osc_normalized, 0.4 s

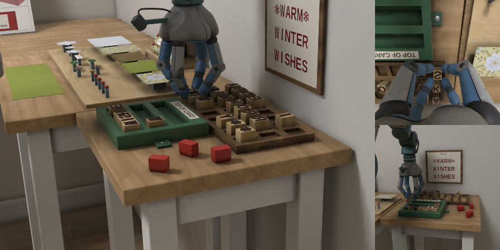R 605 -111 36, 0 0 -100, 76 64 0, 30, tips 0 -25 158, 25 0 157, 0 25 157, -25 0 157. Base. Camera 155 -1108 337, 38 86 -33, 91 -41 -4

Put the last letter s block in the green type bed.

[-0.007, 0.001, 0.100, 0.000, 0.000, 0.000, 0.63, 0.000, 0.000, 0.000, 0.000, 0.000, 0.000, 0.000, 0.000, 0.000, 0.000, 0.000, 0.000, 0.000, 0.000, 0.000]
